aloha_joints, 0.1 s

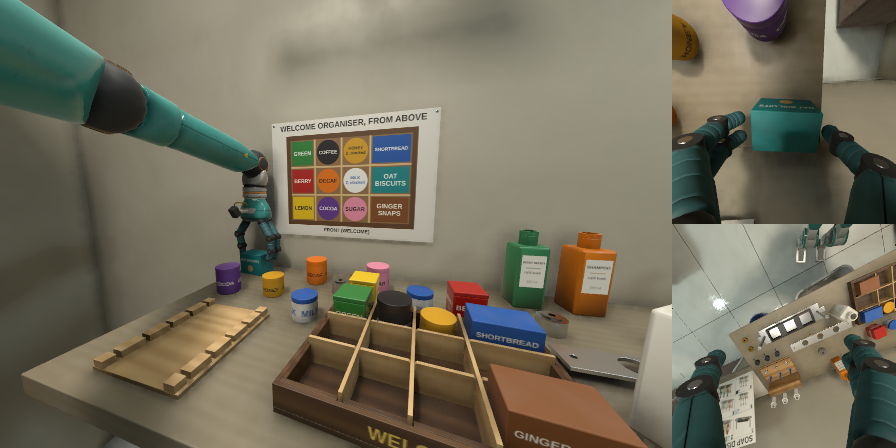R joints 137 70 -92 67 118 -115 -60, 476 -305 427, 0 1 -100, 0 100 1, 126, tips 0 -75 146, 12 74 147, -12 74 147. L joints 85 81 -90 50 -69 77 91, 495 608 55, -1 0 -100, -28 96 1, 84, tips 0 51 146, 12 -50 147, -12 -50 147. Torso joints 468. Base. Head 40 8. Camera 178 60 218, 76 64 -14, 64 -77 0
[1.475, 1.407, -1.577, 0.872, -1.206, 1.352, 1.594, 0.67, 0.000, 0.051, 0.146, 0.012, -0.050, 0.147, -0.012, -0.050, 0.147, 2.388, 1.215, -1.598, 1.168, 2.062, -2.009, -1.055, 1.00, 0.000, -0.075, 0.146, 0.012, 0.074, 0.147, -0.012, 0.074, 0.147, 0.468, 0.000, 0.000, 0.000, 0.700, 0.141]

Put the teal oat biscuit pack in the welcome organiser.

[1.475, 1.407, -1.577, 0.872, -1.206, 1.352, 1.594, 0.59, 0.000, 0.046, 0.146, 0.012, -0.046, 0.147, -0.012, -0.046, 0.147, 2.388, 1.215, -1.598, 1.168, 2.062, -2.009, -1.055, 1.00, 0.000, -0.075, 0.146, 0.012, 0.074, 0.147, -0.012, 0.074, 0.147, 0.468, 0.000, 0.000, 0.000, 0.699, 0.141]
